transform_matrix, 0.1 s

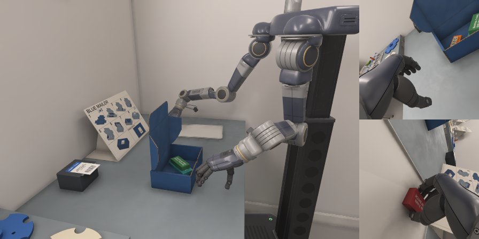R 569 -349 821, 47 -6 -88, 14 99 0, 40, tips 15 17 125, 21 72 125, 4 72 126, -12 67 122, -27 68 109. L 358 369 928, 17 -3 -98, -97 14 -18, 72, tips 15 -3 125, 21 -90 126, 4 -91 125, -13 -92 121, -27 -93 108. Base. Camera 432 1014 1388, 5 -94 -35, -100 -4 -3
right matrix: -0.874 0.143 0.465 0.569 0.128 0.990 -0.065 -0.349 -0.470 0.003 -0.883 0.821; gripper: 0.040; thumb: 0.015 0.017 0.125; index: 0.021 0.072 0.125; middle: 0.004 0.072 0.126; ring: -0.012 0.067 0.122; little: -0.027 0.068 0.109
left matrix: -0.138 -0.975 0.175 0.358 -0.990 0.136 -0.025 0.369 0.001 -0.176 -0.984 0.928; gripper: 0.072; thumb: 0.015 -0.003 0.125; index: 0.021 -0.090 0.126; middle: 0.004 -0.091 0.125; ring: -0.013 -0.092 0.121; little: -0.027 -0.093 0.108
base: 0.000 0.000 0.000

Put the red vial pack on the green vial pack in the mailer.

right matrix: -0.874 0.143 0.465 0.569 0.128 0.990 -0.064 -0.348 -0.469 0.004 -0.883 0.824; gripper: 0.024; thumb: 0.016 0.036 0.121; index: 0.021 0.064 0.124; middle: 0.004 0.067 0.124; ring: -0.012 0.064 0.121
left matrix: -0.138 -0.975 0.174 0.358 -0.990 0.136 -0.025 0.369 0.000 -0.176 -0.984 0.928; thumb: 0.015 -0.002 0.125
